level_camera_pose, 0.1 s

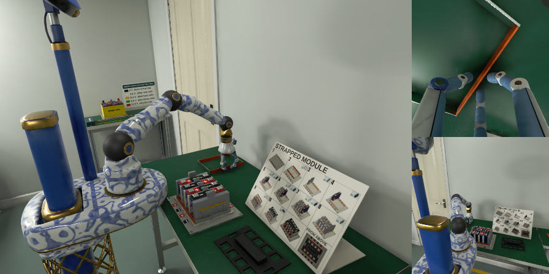R 83 646 1299, 0 100 -1, 44 -1 -90, 32, tips 0 -24 146, 20 12 146, -21 12 146. Base. Camera 665, -2 34 94, 100 6 0
R521661575500600499544499410032t500500500i500500500m500500500 B500500500

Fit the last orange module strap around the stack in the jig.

R521661575500600499544499410026t500505500i497498500m504498500
